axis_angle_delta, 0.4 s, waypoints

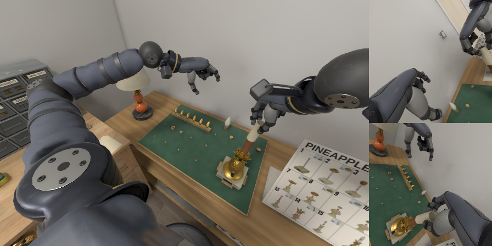R 456 47 336, 3 -3 -100, 81 58 1, 20, tips 16 29 124, 24 63 125, 6 65 126, -10 43 56, -22 42 51. L 519 268 362, 40 -30 -86, -69 52 -50, 50, tips 15 -2 124, 15 -92 126, 7 -43 74, -10 -40 66, -21 -39 59. Base. Camera 113 50 612, 55 44 -71, 63 -78 0

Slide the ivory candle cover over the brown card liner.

right position: 0.0 0.1 -0.4; rotation: 0.00 0.00 -1.00 12.1; gripper: 0.5; thumb: 0.0 0.8 -0.2; index: -0.1 -0.3 -0.1; middle: 0.0 -0.7 -0.2; ring: 0.0 -0.1 0.0; little: 0.1 -0.1 0.1
left position: 0.0 0.1 0.0; gripper: 5.1; thumb: 0.0 0.0 0.0; index: 0.0 0.0 0.0; middle: 0.0 0.0 0.0; ring: 0.0 0.0 0.0; little: 0.0 0.0 0.0
